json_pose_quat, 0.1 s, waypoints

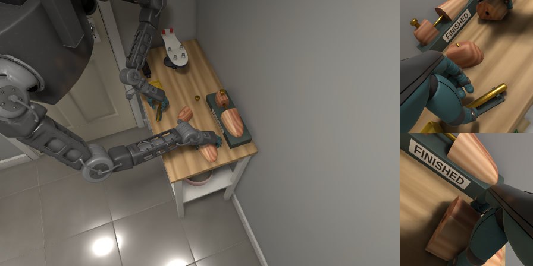R 515 50 21, 0 0 -100, 84 55 0, 79, tips 15 0 124, 21 94 125, 4 93 126, -13 91 122. L 242 185 49, -1 0 -100, -99 -16 0, 25, tips 15 -26 124, 24 -66 125, 6 -67 125, -10 -40 66. Base. Camera 558 -513 1108, -7 49 -87, 98 21 4
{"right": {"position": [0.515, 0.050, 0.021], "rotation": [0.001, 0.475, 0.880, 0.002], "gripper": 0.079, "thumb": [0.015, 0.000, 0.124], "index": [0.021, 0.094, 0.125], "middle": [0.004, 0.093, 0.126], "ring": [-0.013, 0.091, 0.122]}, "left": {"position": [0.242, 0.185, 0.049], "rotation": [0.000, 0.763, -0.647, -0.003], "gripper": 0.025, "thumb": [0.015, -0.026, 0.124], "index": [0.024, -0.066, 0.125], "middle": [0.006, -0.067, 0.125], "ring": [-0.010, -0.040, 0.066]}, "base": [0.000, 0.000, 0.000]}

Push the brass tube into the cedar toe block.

{"right": {"position": [0.515, 0.049, 0.022], "rotation": [0.002, 0.472, 0.881, 0.002], "gripper": 0.065, "thumb": [0.016, 0.032, 0.123], "index": [0.020, 0.075, 0.126], "middle": [0.004, 0.085, 0.124], "ring": [-0.013, 0.087, 0.121]}, "left": {"position": [0.245, 0.180, 0.038], "thumb": [0.015, -0.027, 0.124]}}
